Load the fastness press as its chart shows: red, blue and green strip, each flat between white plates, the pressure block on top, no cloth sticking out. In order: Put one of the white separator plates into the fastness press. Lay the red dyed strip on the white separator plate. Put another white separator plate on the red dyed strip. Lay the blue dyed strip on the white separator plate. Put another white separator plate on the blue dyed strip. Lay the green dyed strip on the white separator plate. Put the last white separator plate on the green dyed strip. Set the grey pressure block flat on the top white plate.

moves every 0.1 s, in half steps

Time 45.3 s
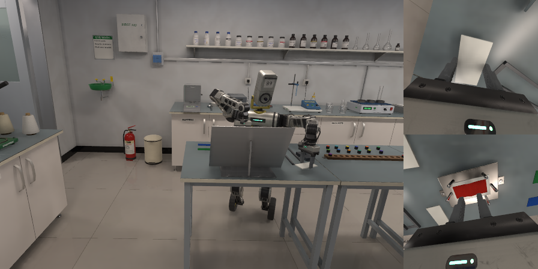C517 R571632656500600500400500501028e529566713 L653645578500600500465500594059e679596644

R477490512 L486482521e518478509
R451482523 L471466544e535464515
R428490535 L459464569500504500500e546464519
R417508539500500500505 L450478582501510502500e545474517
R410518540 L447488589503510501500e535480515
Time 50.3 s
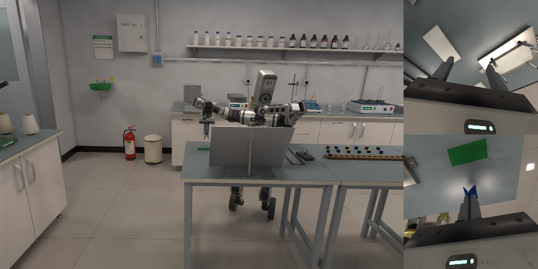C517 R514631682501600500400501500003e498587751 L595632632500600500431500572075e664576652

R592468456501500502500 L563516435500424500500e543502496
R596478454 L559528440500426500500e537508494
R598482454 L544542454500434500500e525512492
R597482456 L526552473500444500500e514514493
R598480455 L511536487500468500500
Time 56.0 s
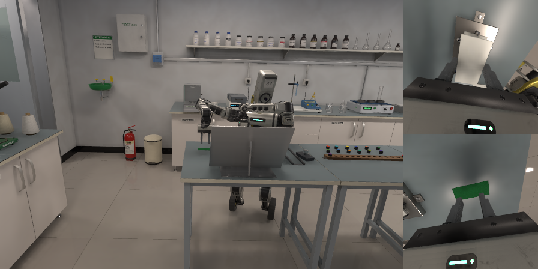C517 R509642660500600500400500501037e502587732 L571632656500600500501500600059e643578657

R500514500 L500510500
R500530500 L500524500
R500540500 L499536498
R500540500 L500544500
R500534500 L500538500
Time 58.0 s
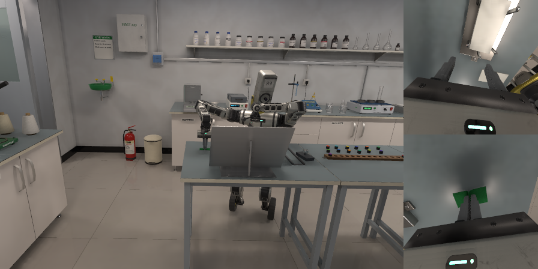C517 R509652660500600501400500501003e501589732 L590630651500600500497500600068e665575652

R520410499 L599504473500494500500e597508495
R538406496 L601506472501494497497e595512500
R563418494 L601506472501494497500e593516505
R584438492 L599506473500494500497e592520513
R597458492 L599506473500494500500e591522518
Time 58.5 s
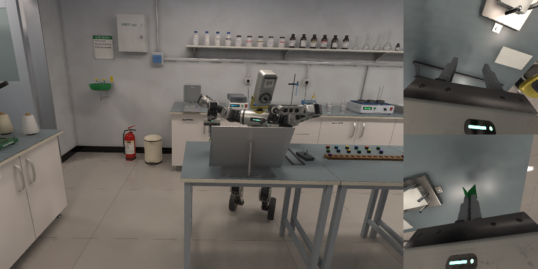C517 R522628659500600500400500501003e507579729 L620632643499600500490500600058e692579653

R604470491 L599506473499494498497e586526523
R606476492 L599504473499494498500e582528527
R606476492 L601504472502494499500e579532531
R605476490 L599506473502494499500
R605482490 L599506473499492498500
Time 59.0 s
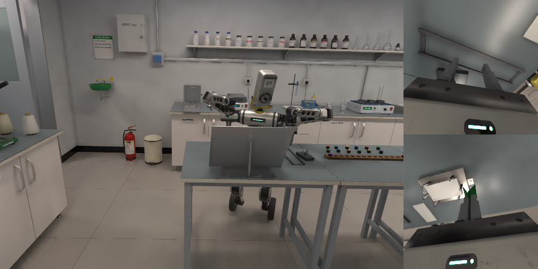C517 R550621657500600500400500501003e517571721 L647633636499600500485500599055e714588661

R602502492500498500500 L599506473499492498500
R594524494 L596506472500494500500
R563550496 L586504475500494500500
R532562497499500498500 L571502481
R511544499 L539502489499498498500
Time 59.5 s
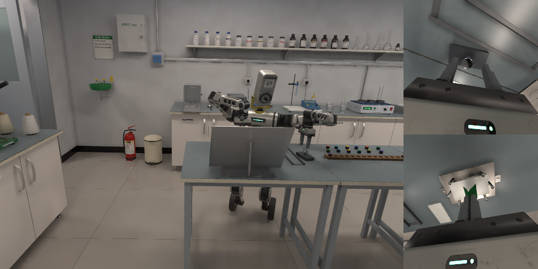C517 R571629656500600500400500501003e526571712 L672635629499600500479500598055e728598671

hold
L502500499
hold
R498502501e504496503
R498516501e502500499 Le498492501
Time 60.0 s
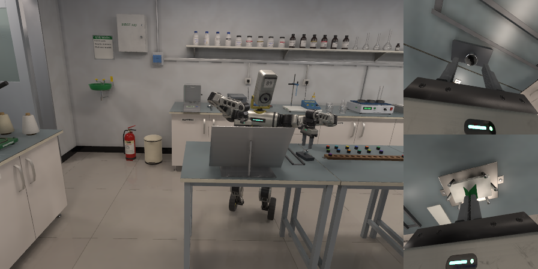C517 R571631656500600500400500501003e525571711 L673635629500600500479500598055e729599672

R500530500e497508495
R499540498e495514491
R499542498e496514493
R500538500
R501528502500500500511
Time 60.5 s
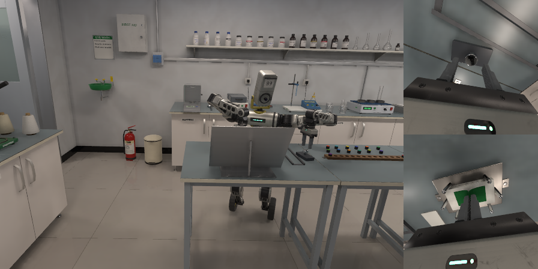C517 R571641656500600500400500501003e525574710 L673635629500600500479500598055e729598672

R500516500
R500508500500500500510
R500504500
R500502500500500500507
R500504500
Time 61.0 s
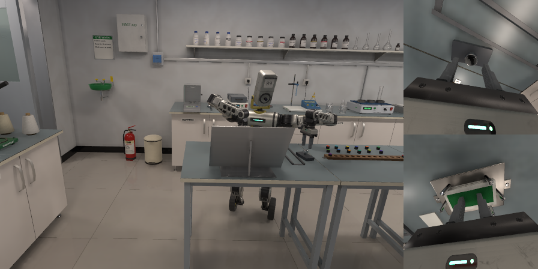C517 R571642656500600500400500501028e525575709 L673635629500600500479500598055e729598672

hold
hold
R500498500
R500480500
R500464500
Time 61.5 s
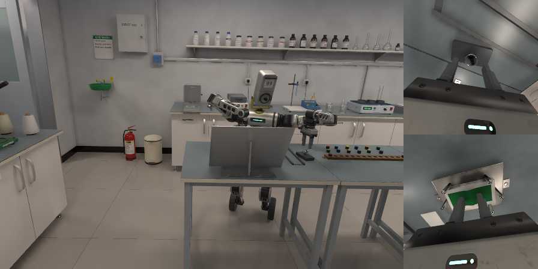C517 R571640656500600500400500501028e525574710 L673635629500600500479500598055e729598672

R500454500
R500454500
R500472500
hold
hold
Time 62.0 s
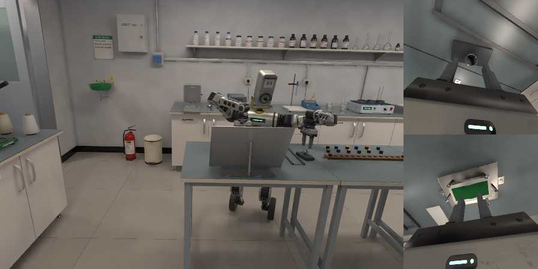C517 R571632656500600500400500501028e525571711 L673635629500600500479500598055e729598672

R530500518500500500510
R560500536500498500523
R580500549
R589500553500498500513e537472494
R592500556e546470494
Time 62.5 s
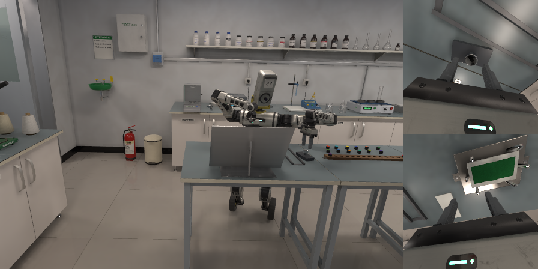C517 R589632667500600500400499499064e531567710 L673635629500600500479500598055e729598672

R593502557502498499511e549474490
R590512557
R586522552500498500500
R563542539
R539552523501498497500
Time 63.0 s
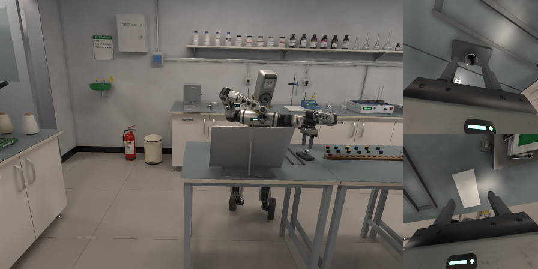C517 R610639680499600500400499498075e546562706 L673635629500600500479500598055e729598672

R516538510
hold
hold
hold
R500516500
R500532500
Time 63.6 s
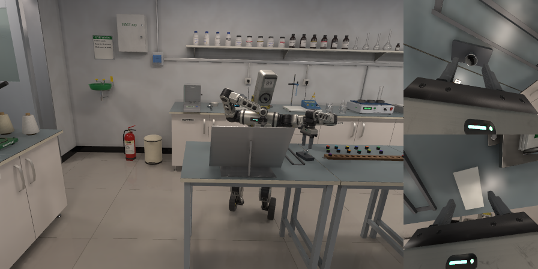C517 R611643681500600500400500497075e547564704 L673635629500600500479500598055e729598672

R500540500
R500540500
R500532500498500501500
R500524500498500501494
hold
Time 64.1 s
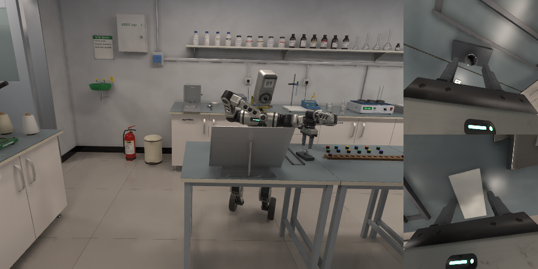C517 R612653681500600500400500497069e550567701 L673635629500600500479500598055e729598672

R500504500500500500481
hold
hold
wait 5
R499494498
R496466497
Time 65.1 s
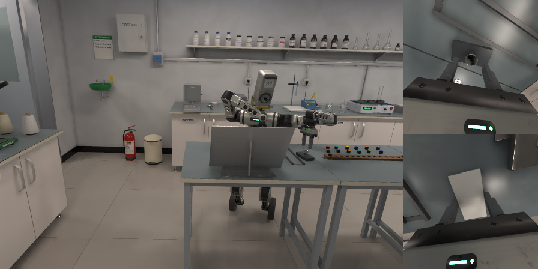C517 R611652681500600500400500497059e550567701 L673635629500600500479500598055e729598672

R493432495500502500500
R476418485500510500500
R458424475500522500500
R445446468502548499500e471480535
R440468464503570501500
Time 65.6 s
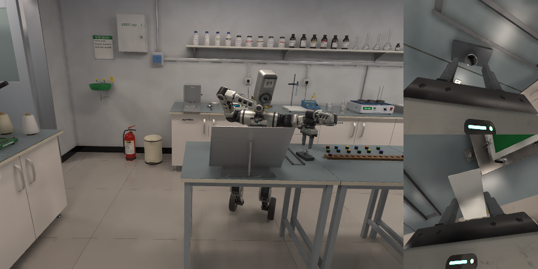C517 R602634675500600500403500524059e542561709 L673635629500600500479500598055e729598672

R437486461501580502500
R434494460498582501500
R434498460498582501500
R437498461500580500500
R436500459500580500500
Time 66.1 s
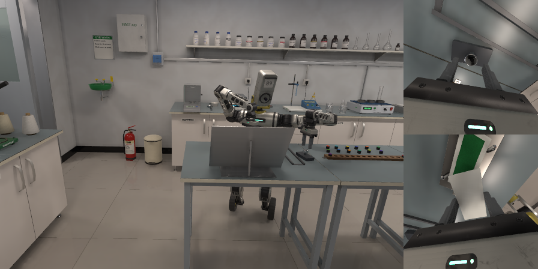C517 R584632664500600500447500585059e537559715 L673635629500600500479500598055e729598672

R434498460500582500500
R438498463501578502500e504492507
R444498466499568503500e501498502
R467500479498542501500e496504500
Re496504500
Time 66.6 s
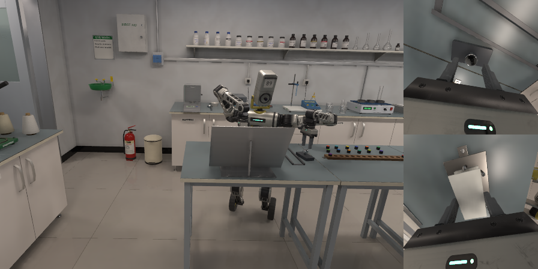C517 R571632656500600500501500600059e536559716 L673635629500600500479500598055e729598672

hold
hold
hold
hold
R500508500 L498516501
R501520502 L498534501
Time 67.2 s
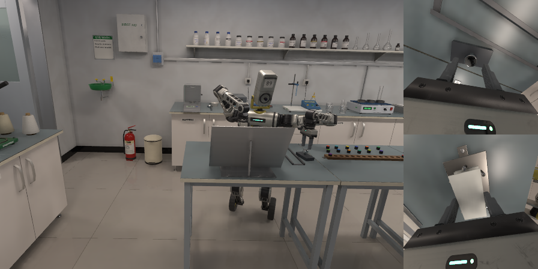C517 R571634656500600500501500600059e536559716 L673637629500600500479500598055e729598672

R501532502e489516488 L500544500
R500536500e482524482 L500542500
R500534500e487520484 L500536500
R500524500e495512491 L500526500500500500465
R500514500 L501514502
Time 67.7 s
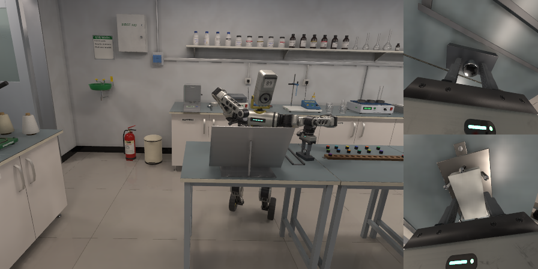C517 R571642656500600500500500600059e533563713 L673646629500600500479500598033e730601673

R500508500500500500516 L500504500
hold
hold
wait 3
R498494501 L500496500
R492468502 L494472501
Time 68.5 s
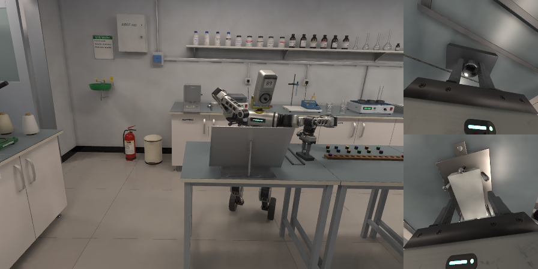C517 R571642656500600500500500600075e533564713 L673646629500600500479500598033e730601673

R483444507500500500508 L484444504500502500500
R452446521 L452432512498516501500
R422466532500500500512 L423440520497532499500
R405486538e427524554 L405456525499546498500e446450461
R403494539500500500512e422538554 L401470527500550500500e439452462
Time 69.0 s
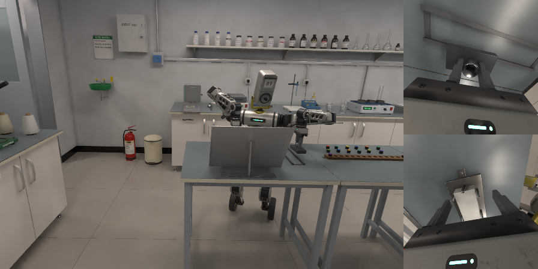C517 R556631662500600500500500600095e522563724 L658634633501600500500500600033e721593665

R403496539e428542556 L402478529500552500500e436458464
R403494539501500502503e438542557 L404478528500552500500e430462465
R401494540e446540557 L401476527500552500500e426466466
R405496538e452546555 L401478527500552500500e421470469
R415496536 L401478527499552503500e416474474
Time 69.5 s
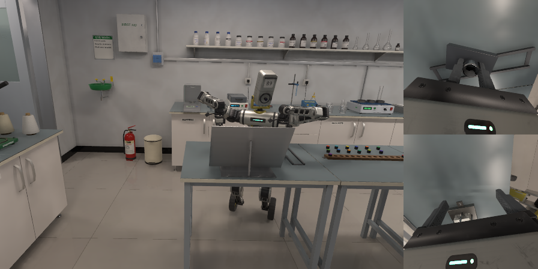C517 R529630672500600500501500600110e505575740 L632630640501600500548500588033e701583655

R430496530 L404478528501552502500e415476479
R462496518 L406476527500550500500e412480483
R488500506 L403478526498550501500e408484487
R498500501 L403478526498552501500e406486493
L403478526500552500500e405490500
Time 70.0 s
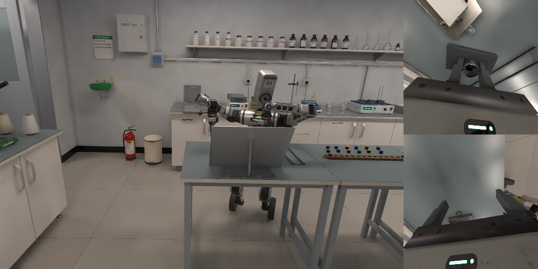C517 R520629676500600500501500600110e502579746 L605626647501600500584500555033e676578651

L404478528500552500500e403494505
L404478528498552501500e404496512
L403478526499550503500e404498519
L407482524501548502500e407502524
L425500521500536500500e425510521
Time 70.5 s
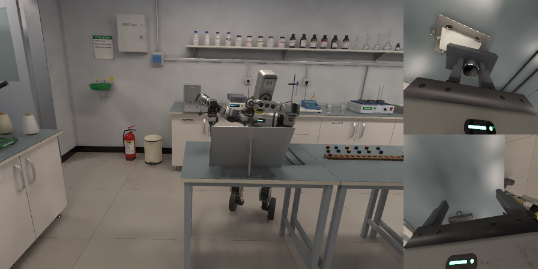C517 R520629676500600500501500600110e502579745 L578623654500600501600499509033e649579654

L447518514498520501500e448514513
L473514505498508501500e477508508
Le495500503
hold
hold
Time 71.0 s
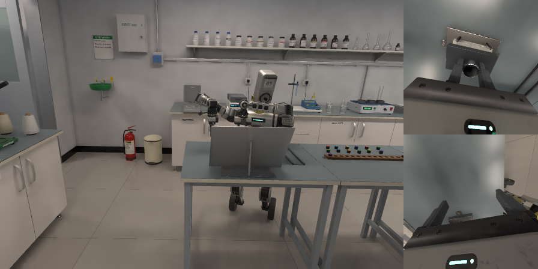C517 R520629676500600500501500600110e502579745 L571626656500600500600500499033e642581656

L502494499
hold
hold
L503492501
hold
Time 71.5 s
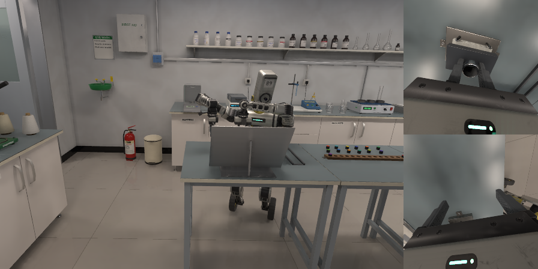C517 R520629676500600500501500600110e502579745 L571626655500600500600500499033e643581655

hold
hold
L501500506
L501508511500502500500
L500520509
L499524503e503508496
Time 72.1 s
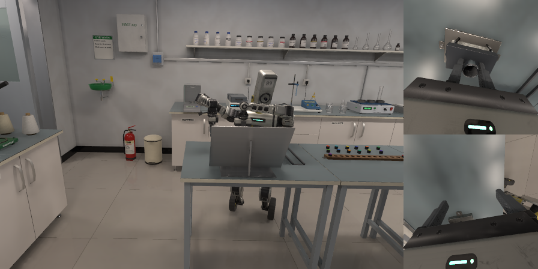C517 R520629676500600500501500600110e502579745 L571629656500600499600500499033e643582655

L500528504e504510495
L502530512e502512495
L501522520e498510496
Le496510497
L501512524
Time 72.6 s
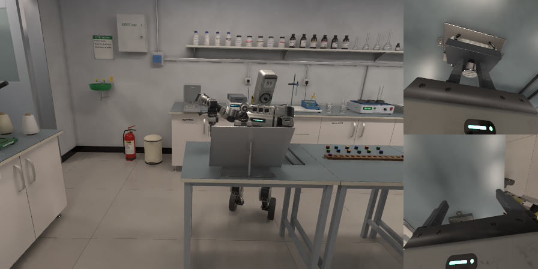C517 R520630675500600500501500600110e502579745 L571632654499600497600501500033e644583654

hold
hold
L501518524505504497522
hold
hold
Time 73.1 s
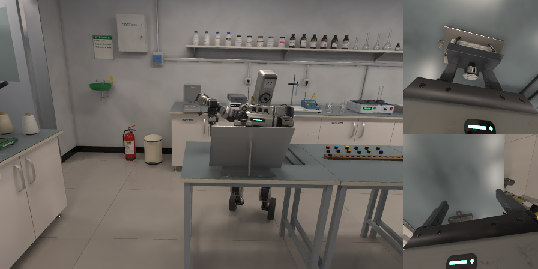C517 R520629676500600500501500600110e502579746 L571632655499600497600501498055e643583654

hold
R500500500 L503512514
L502484512e497490506
L504452512506500499516e500474513
L511422503
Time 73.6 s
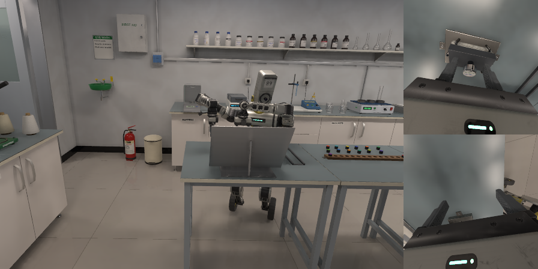C517 R520630676500600500501500600110e502579745 L572625657500600500600500498070e643581655

L524410499500500500538
L548420497
L569440498500500500515
L571460497e562478493
L557472497
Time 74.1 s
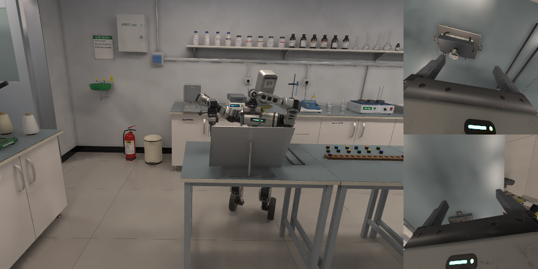C517 R520629676500600500501500600110e502579745 L586608657499600499600501498110e655573656

L531486499
hold
hold
L500500500
L499502498502500499488
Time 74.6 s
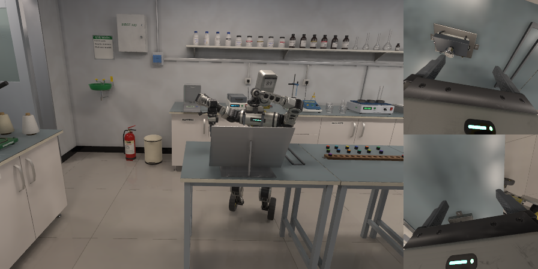C517 R520629676500600500501500600110e502579745 L589607657500600500600500498110e658572655

L486514494511498499500
L468528487522498500476
L459540481531500499500
L454544481536500499484
L451544480536500499500
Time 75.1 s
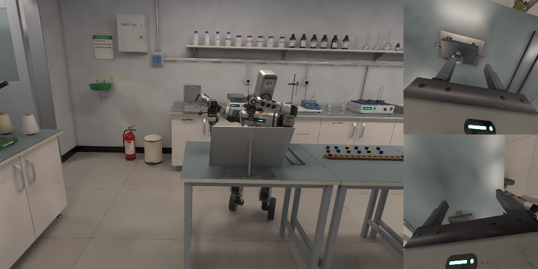C517 R520629676500600500501500600110e502579745 L581615653500598522600500499065e649581653

L453540479533500499490
L460534485529500499500
L469526489521498501500
L483514493512498501500
hold
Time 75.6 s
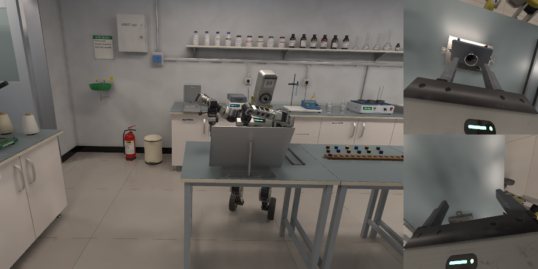C517 R520629676500600500501500600110e502579745 L571623649501590544600500500055e634591656

hold
hold
hold
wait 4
L499516507496500500500
L499530516494500501500e524502485
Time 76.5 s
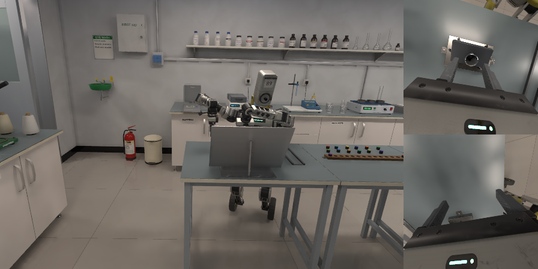C517 R520629676500600500501500600110e502579745 L571624650500590543600500500055e635591655

L501538520
L503536519
L501530515
L498518510
L500508504
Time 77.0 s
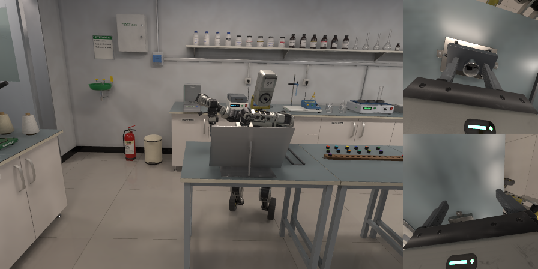C517 R520629676500600500501500600110e502579745 L571632654500591541600500500055e639594652

hold
hold
L498500501500500500465
hold
L500500500
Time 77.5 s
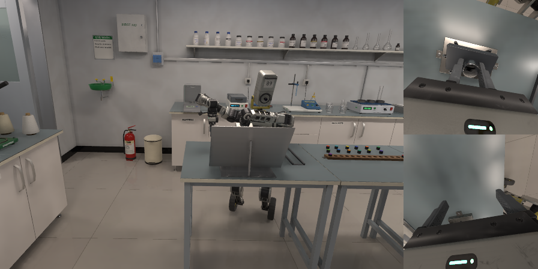C517 R520629676500600500501500600110e502579745 L571633654500591541600500500033e640594652

hold
hold
hold
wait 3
L500494500
L500486500497500499500
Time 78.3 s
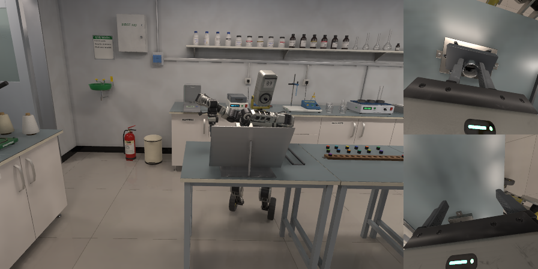C517 R520630676500600500501500600110e502579745 L571632654500591541600500499033e640594652

L498478501488500499500
L498470501480500501500
L499470503472500503500
L501466502469500501500e514454513
L500472504469500501500e507456514
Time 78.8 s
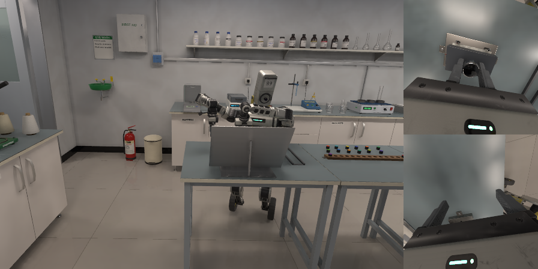C517 R520629676500600500501500600110e502579745 L571627655500598519600500500033e641587653

L500480504469502501500e506464512
L500490504473502500500e506474511
L499490503480500501500e503478510
L499492503489500501500e501488506
Le501496502
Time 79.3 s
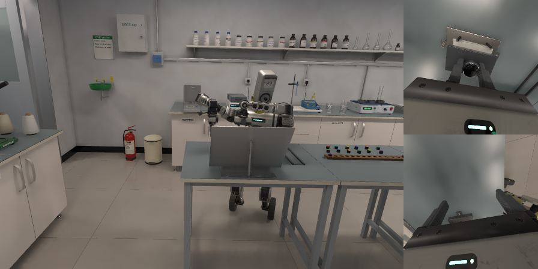C517 R520630676500600500501500600110e502579745 L571626656500600500600500499033e643580656

hold
hold
L503496501511498499500
L503498501520498499500
L503502501515500499500
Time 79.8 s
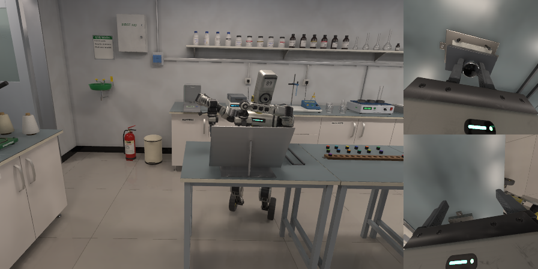C517 R520630675500600500501500600110e502579745 L571627655500600509600500500033e642583655

L501502502
L501506502
L500512500e504502498
L501516502e505504497
L501518497e503506496
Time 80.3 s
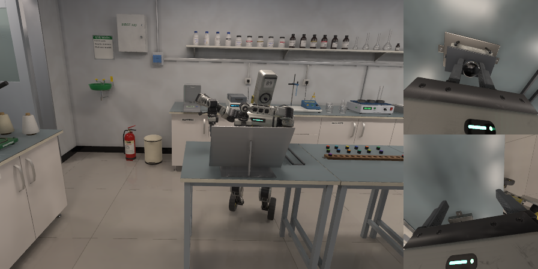C517 R520629676500600500501500600110e502579745 L571630657500599510600500499033e642585654

L501520493e504508495
L502518490e504508495
Le504502498
L501494502
hold
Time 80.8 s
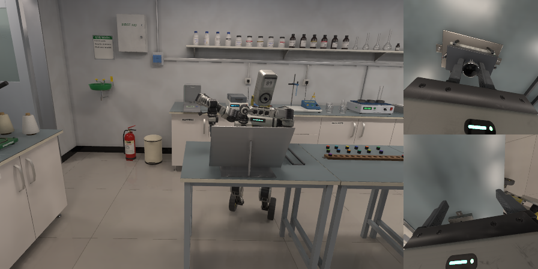C517 R520629676500600500501500600110e502579745 L571634656500599510600500499033e643586653

hold
L500502500500500500522
hold
hold
L501500502
L500496500
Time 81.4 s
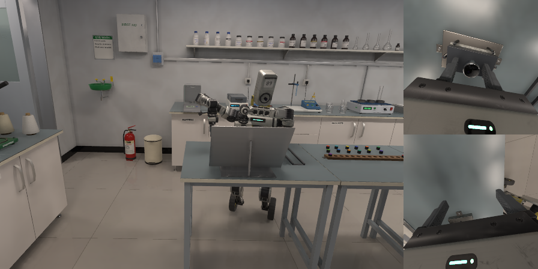C517 R520630676500600500501500600110e502579745 L571634656500599510600500499055e643586653

L501470497
L503440496500500500516e497472515
L510420493497500499500e502458521
L520414487493500499526
L545428483491500500500
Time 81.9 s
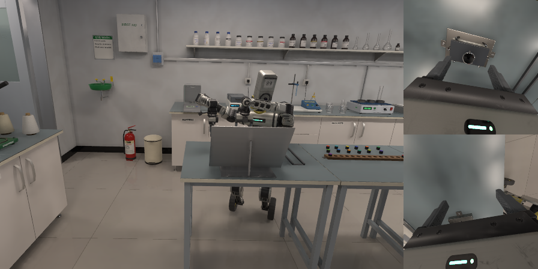C517 R520629676500600500501500600110e502579745 L573618654500600508600500499096e643579656

L569446480491500500514
L571466481491500500500
L556480486491500500500e555482494
L530492493495500498500
L511498499
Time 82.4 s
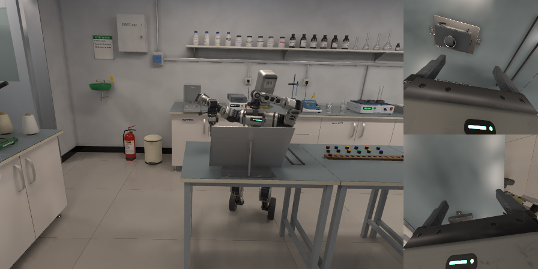C517 R520629676500600500501500600110e502579745 L588609650500600500600500499110e658573655

hold
hold
hold
hold
hold
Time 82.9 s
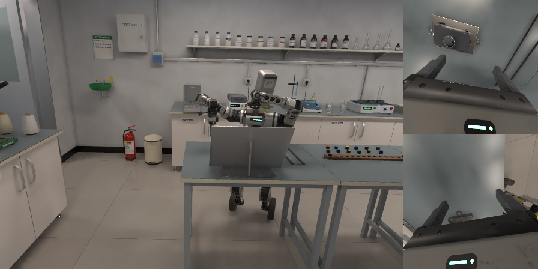C517 R520630676500600500501500600110e502579745 L588609650500600500600500499110e658573655

hold
hold
hold
hold
hold
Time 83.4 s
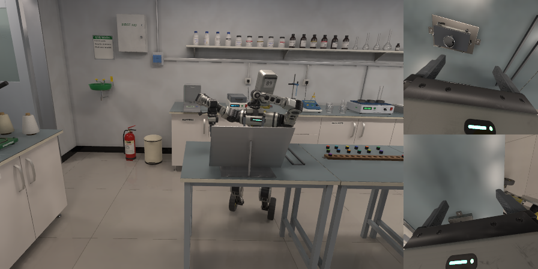C517 R520629676500600500501500600110e502579745 L588609650500600500600500499110e658573655

done
